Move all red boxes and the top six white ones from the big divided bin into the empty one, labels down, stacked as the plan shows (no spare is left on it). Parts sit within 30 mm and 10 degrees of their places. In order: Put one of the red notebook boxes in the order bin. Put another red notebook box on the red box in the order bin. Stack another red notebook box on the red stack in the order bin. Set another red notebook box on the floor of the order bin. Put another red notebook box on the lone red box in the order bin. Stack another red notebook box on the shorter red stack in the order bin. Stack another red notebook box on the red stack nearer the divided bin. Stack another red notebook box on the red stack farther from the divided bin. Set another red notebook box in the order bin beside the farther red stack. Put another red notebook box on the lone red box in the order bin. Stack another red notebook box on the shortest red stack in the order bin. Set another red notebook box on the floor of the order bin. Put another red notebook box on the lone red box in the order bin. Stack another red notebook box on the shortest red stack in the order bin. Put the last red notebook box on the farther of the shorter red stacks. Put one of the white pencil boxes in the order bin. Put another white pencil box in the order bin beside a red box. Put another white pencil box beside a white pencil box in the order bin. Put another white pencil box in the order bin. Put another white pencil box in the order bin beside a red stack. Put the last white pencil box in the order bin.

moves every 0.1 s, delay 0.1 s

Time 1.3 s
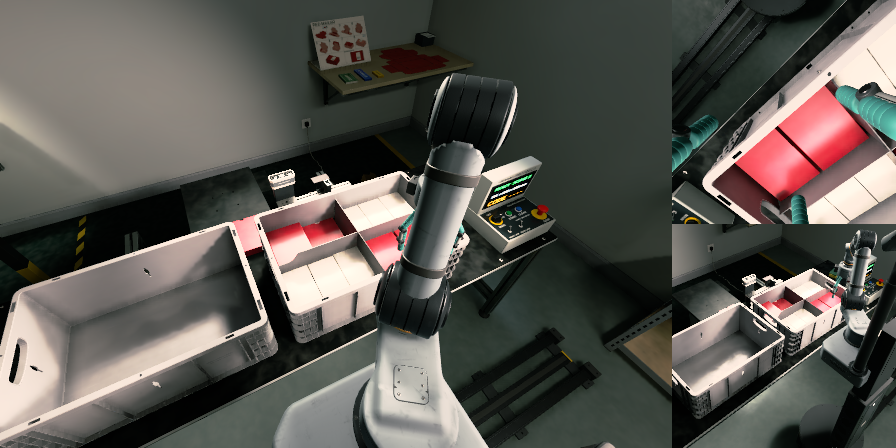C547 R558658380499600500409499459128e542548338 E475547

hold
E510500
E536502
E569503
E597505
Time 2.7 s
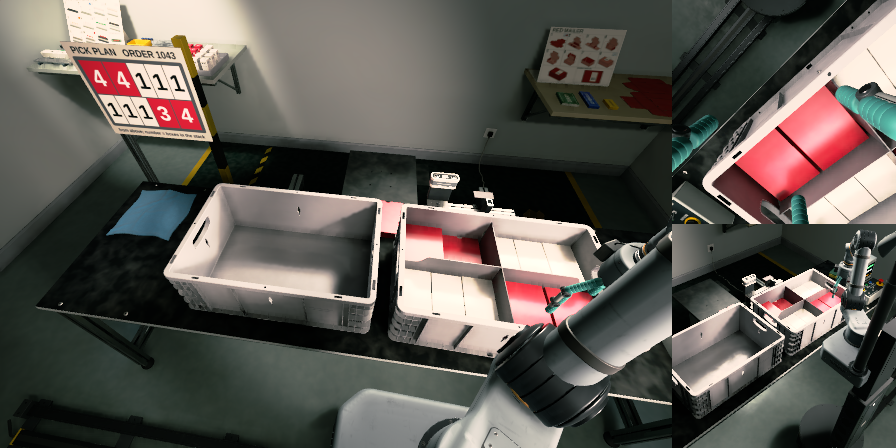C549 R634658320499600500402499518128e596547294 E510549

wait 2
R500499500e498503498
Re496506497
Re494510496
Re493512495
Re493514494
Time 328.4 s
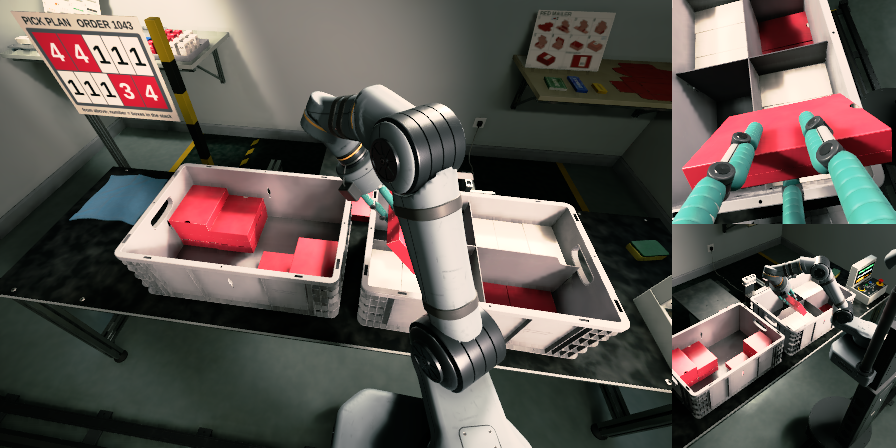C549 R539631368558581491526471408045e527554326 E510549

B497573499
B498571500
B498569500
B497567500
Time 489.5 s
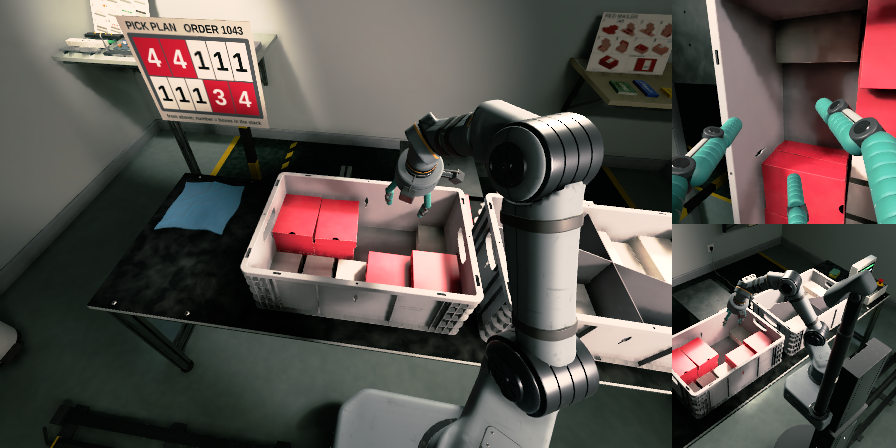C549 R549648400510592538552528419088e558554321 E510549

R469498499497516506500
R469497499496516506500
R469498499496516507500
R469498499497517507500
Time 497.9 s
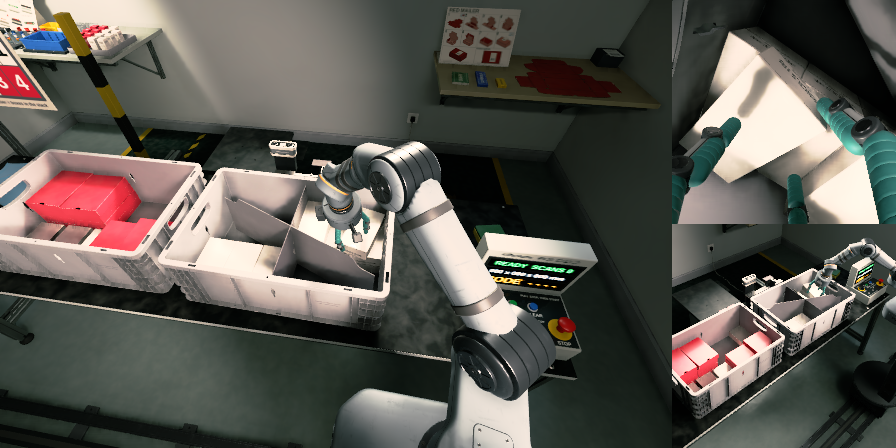C549 R510683400515595527457531415089e526577341 E510549

hold
R502497505
hold
R502498505502500500531
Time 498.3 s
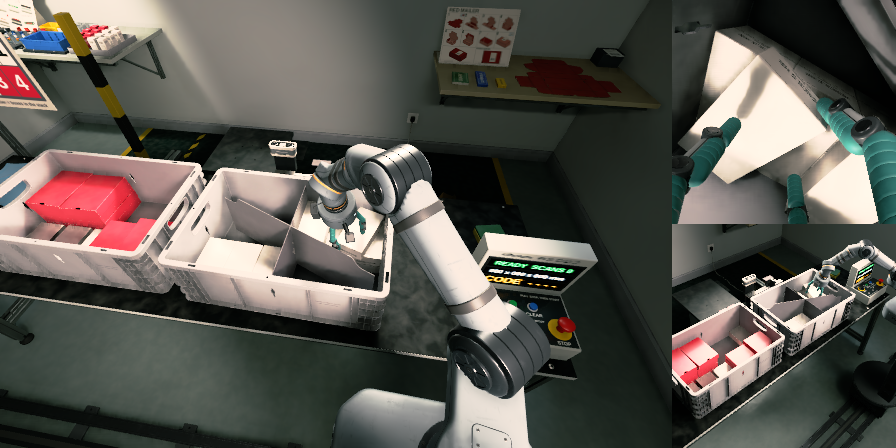C549 R508683401516595527453532418089e523579342 E510549

R502490504502499499500
R501476500501497498500
R503476499500490495500
R507488503499482491500
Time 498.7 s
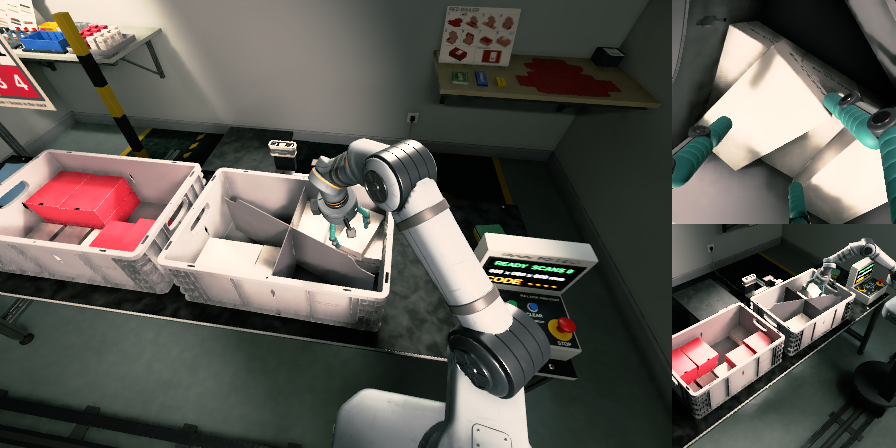C549 R509677401517594529457534416109e524576340 E510549

R512499509498476488500
R513503511498475487500
R514502510498475487500
R512500509498475487500
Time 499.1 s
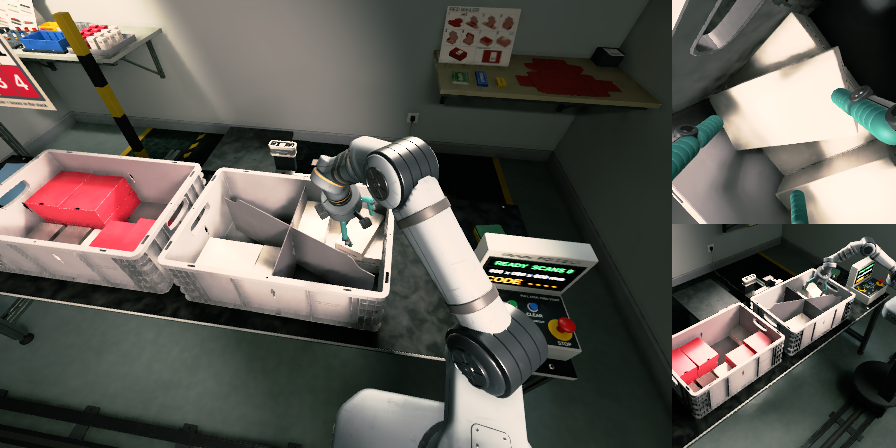C549 R514676404522592533494535407120e524575339 E510549

R512501510498475488500
R513502510498476488500
R512501509499478489500
R510501508499481490500
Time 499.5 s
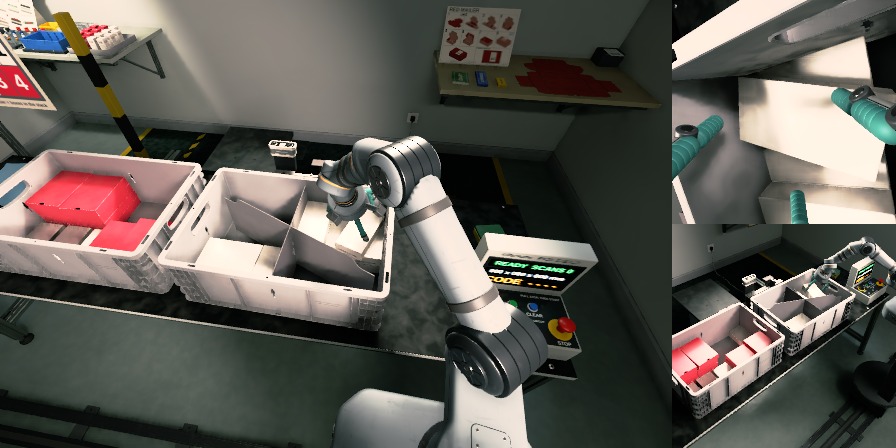C549 R519677409525589539535529411120e525575341 E510549

R507505506499487493500
R505510505500493496500
R504514505
R503515504
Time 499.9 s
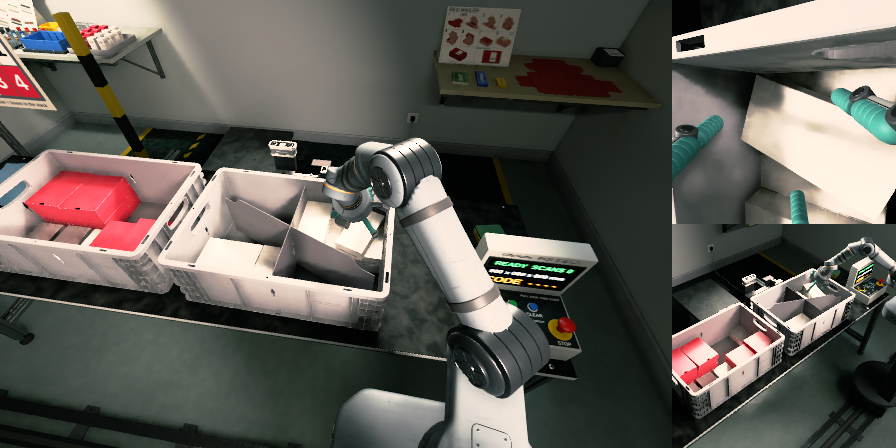C549 R523680411526587542553524419120e526576342 E510549

R502514504
R501514504
R501511503
R501505502
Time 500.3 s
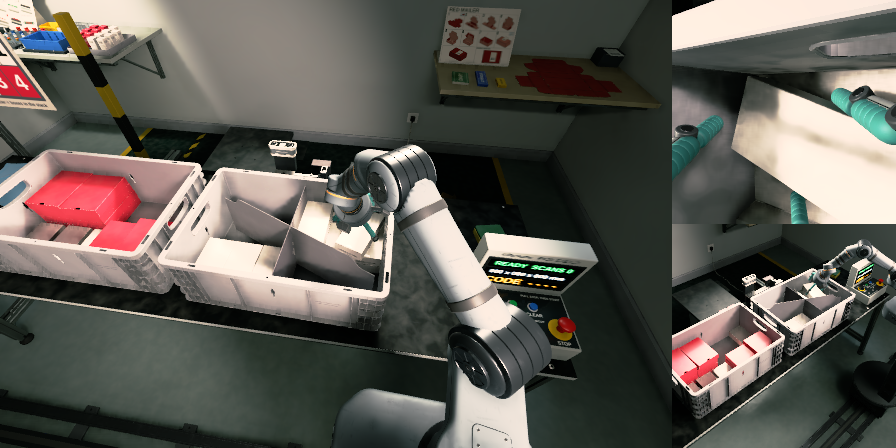C549 R523686413526587542552524418120e526581345 E510549

hold
hold
R499500499500500500468
hold
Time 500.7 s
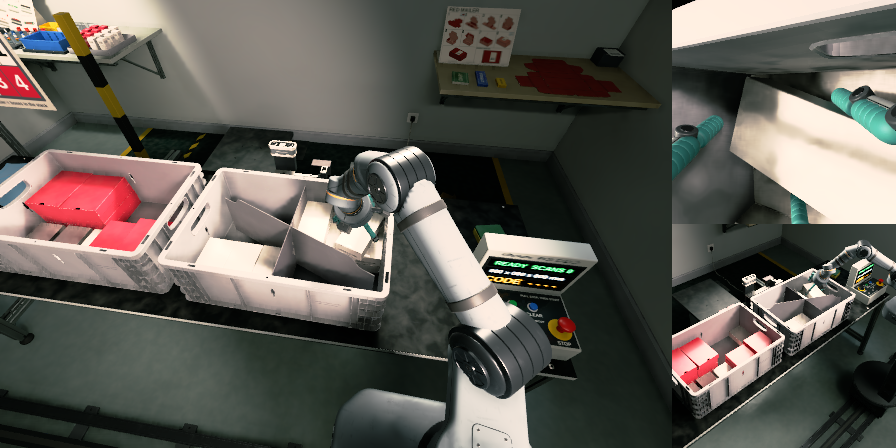C549 R524686413526587543552525418120e526582345 E510549

R500500500
hold
hold
hold
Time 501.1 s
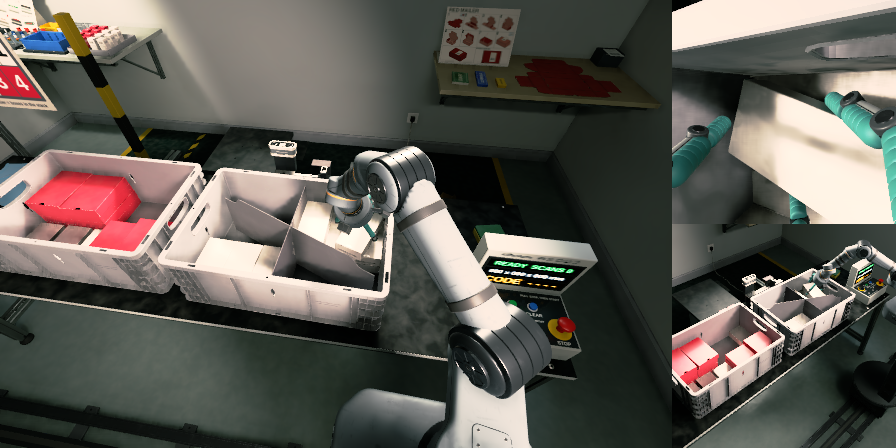C549 R524686413526587542552524418107e526582345 E510549

hold
hold
hold
R499495502
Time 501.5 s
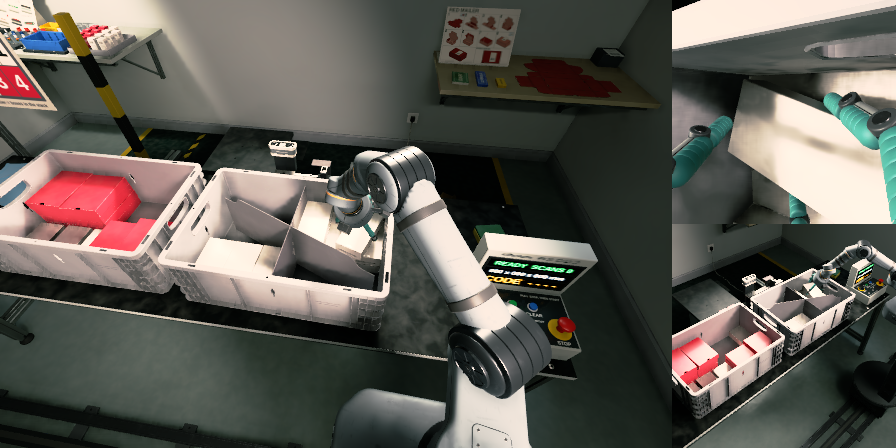C549 R524686413526587542552524418105e526582345 E510549

R499488502
R498476502
R497465501
R496455500e505476486
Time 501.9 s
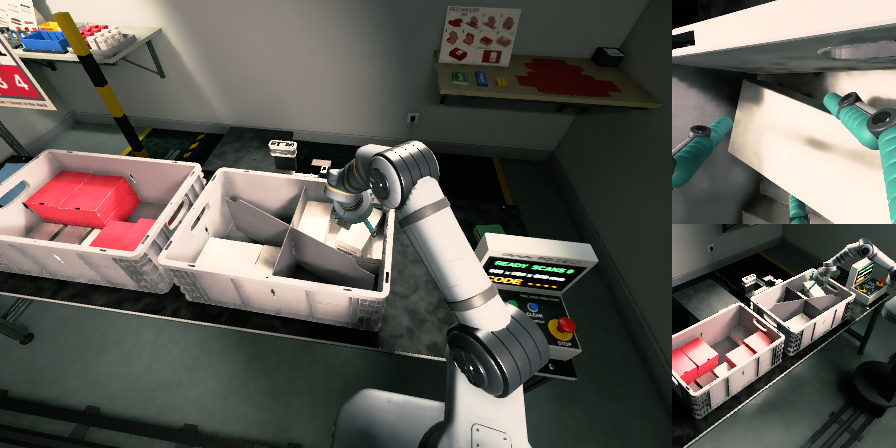C549 R523680413526587542553524418105e526579344 E510549

R496448499500500500500
R495442498
R494440498
R487444500500499500500
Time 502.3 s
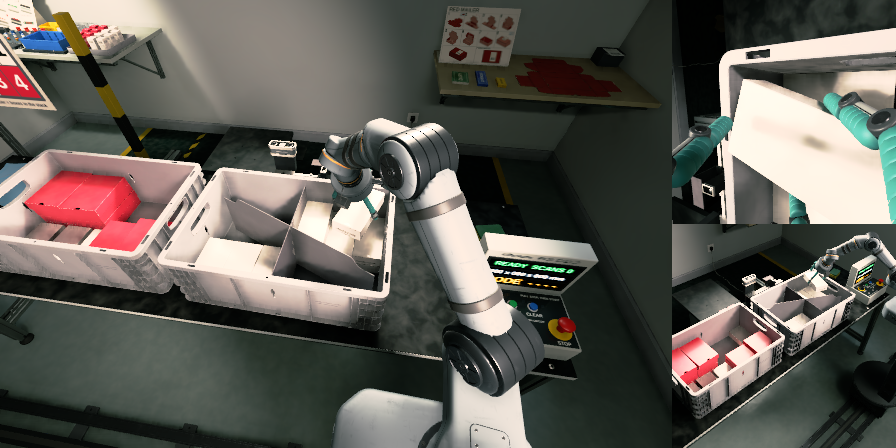C549 R521658412525587542553524419105e528567337 E510549

R478451503500497500500
R465466508501493499500
R452483513501490499500
R445496516501488500500
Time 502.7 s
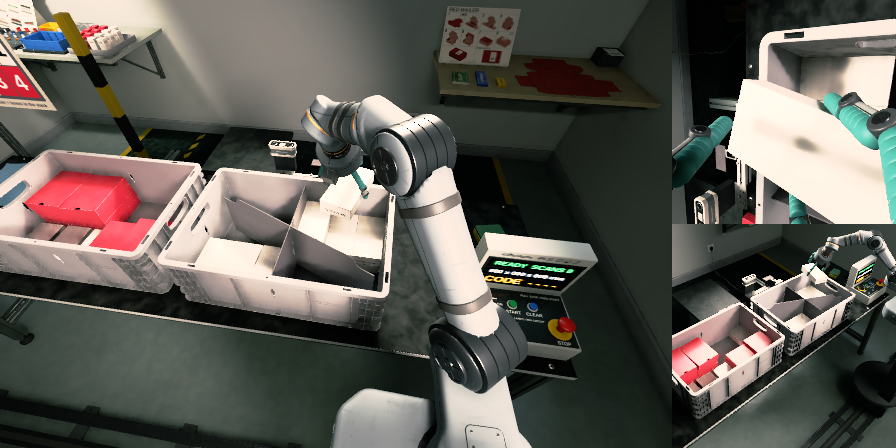C549 R509641414522588543559524423105e525562333 E510549

R444499517501487500500
R447499516501488500500
R448498515501488501500
R454499513501489501500
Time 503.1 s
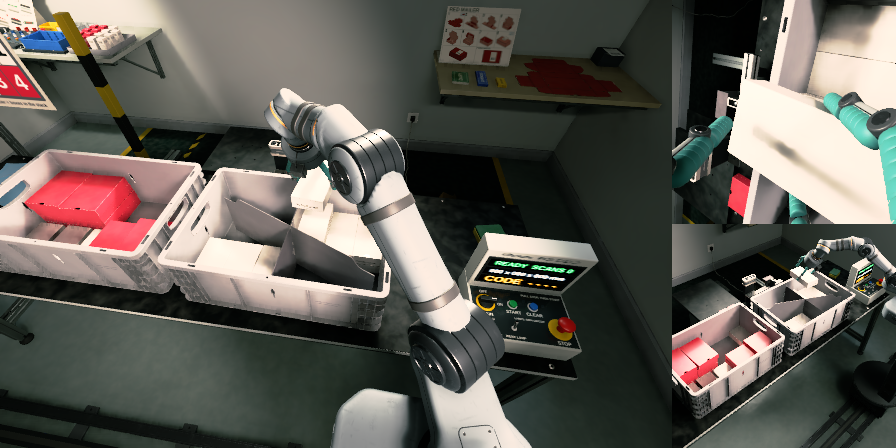C549 R486641421514588546572523434105e511570338 E510549

R465499510501492500500
R479498507501495500500
hold
hold
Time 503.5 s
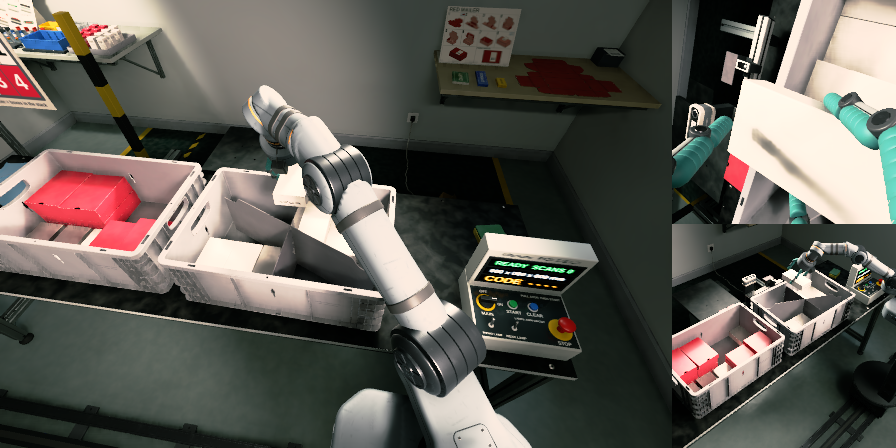C549 R473641425509588547578523442105e501579342 E510549

hold
hold
B500502500
B499508500
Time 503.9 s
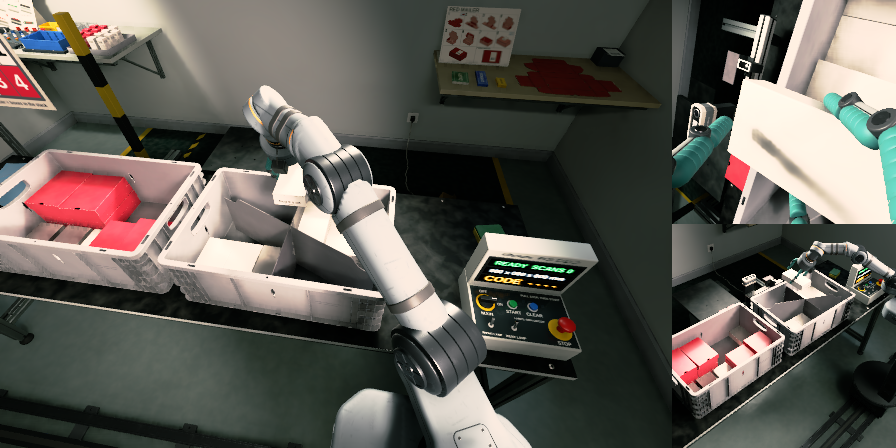C549 R473641425508587548578524442105e501579342 E510549

B499515500
R498499499 B500523500
R498500500500500500500 B499530500
B499537500
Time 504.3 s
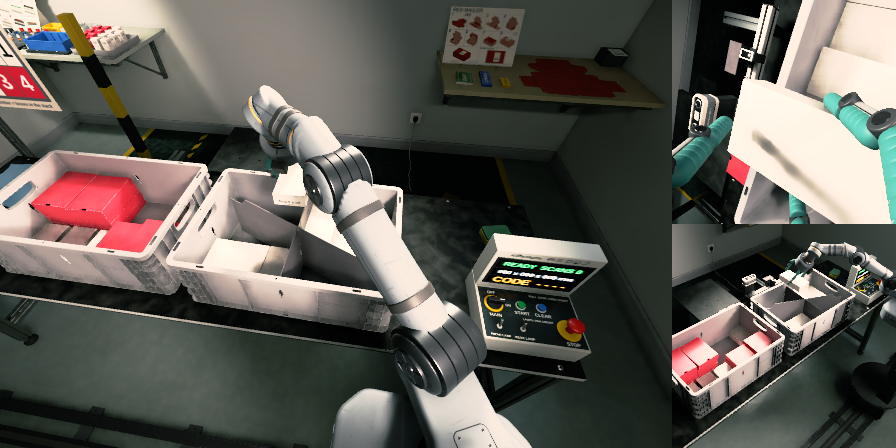C549 R473641425508587548578524443105e502579341 E510549

B499543500
B498548500
B499554500
B499559500
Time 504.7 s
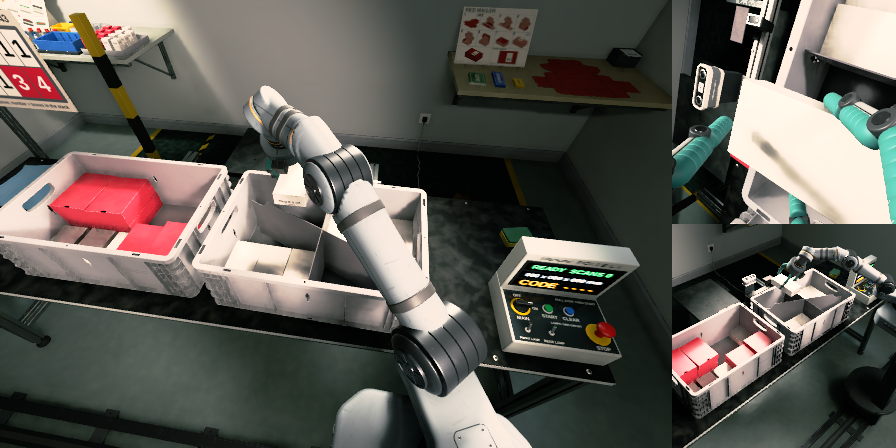C549 R473641425508587548578524443105e503579341 E510549

B498563500
B498566500
B498569500
B498571500
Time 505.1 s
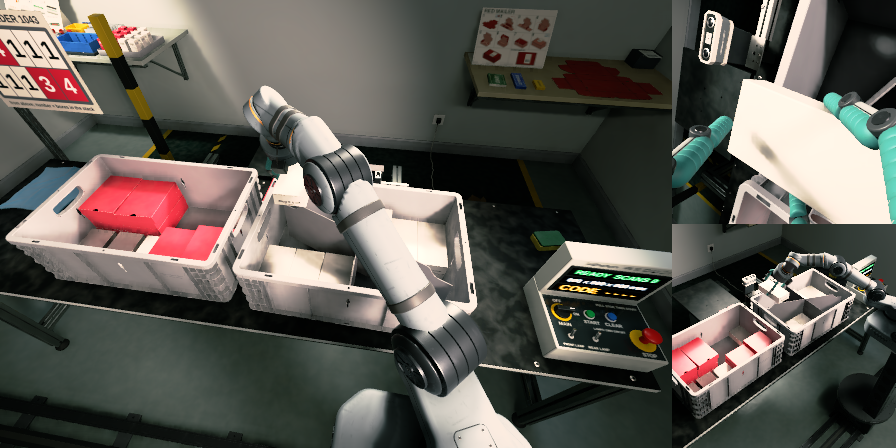C549 R473641425508587548578524443105e504579341 E510549

B498572500
R500499499 B498572500
B498572500
B498571500
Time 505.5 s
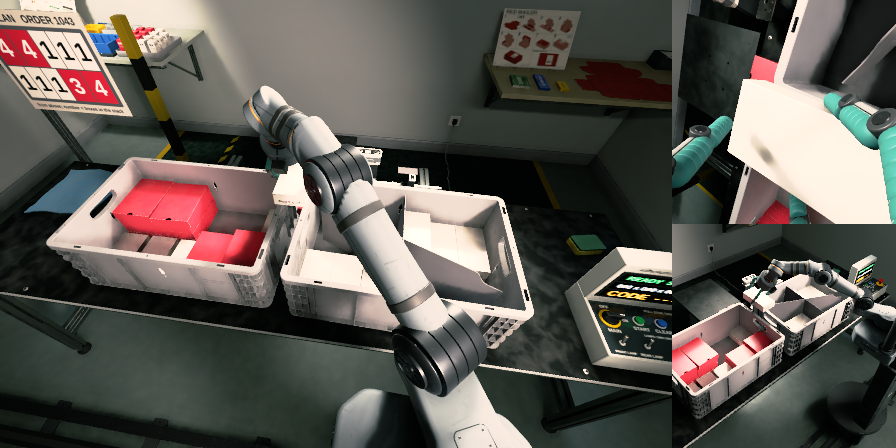C549 R473641425508587548578524443105e505579341 E510549

B498569500
B498566500
B498562500
B499558500
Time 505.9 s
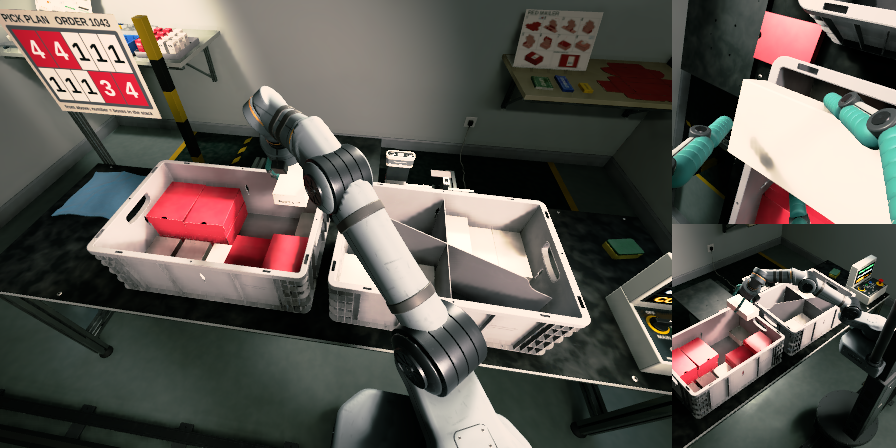C549 R473641425508587548578524442105e504579341 E510549

B499553500
B498548500
B499542500
B499536500
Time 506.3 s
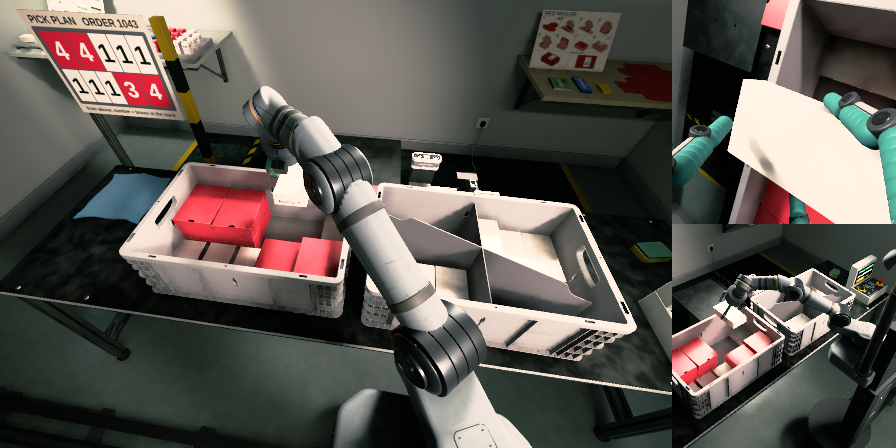C549 R473641425508587548578524442105e503579341 E510549

B499529500
B500522500
B500514500
B499507500
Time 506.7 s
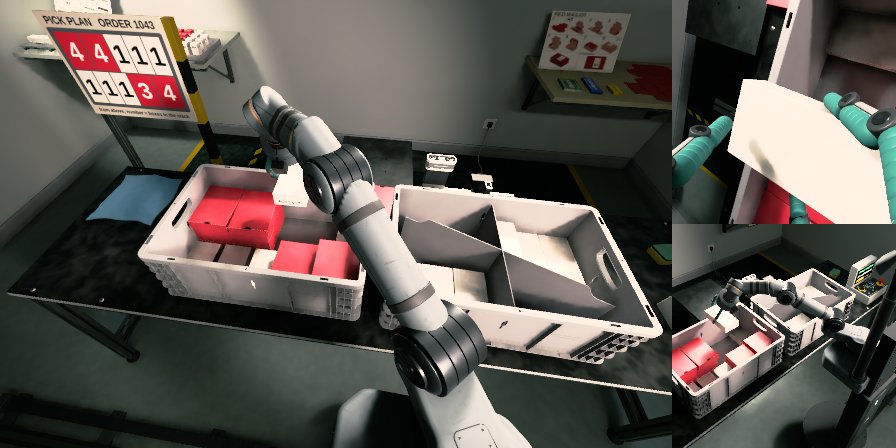C549 R473641425508587548578524442105e502579341 E510549

hold
hold
hold
hold
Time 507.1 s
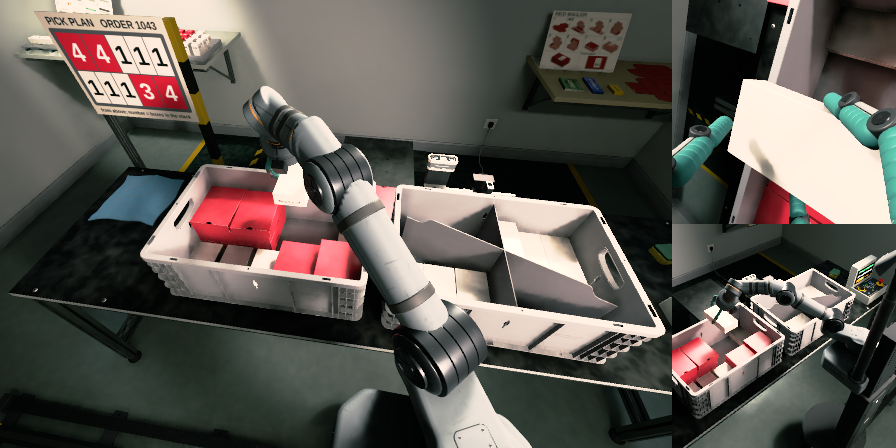C549 R473641425508587548578524443105e500579341 E510549

hold
hold
hold
R501514501
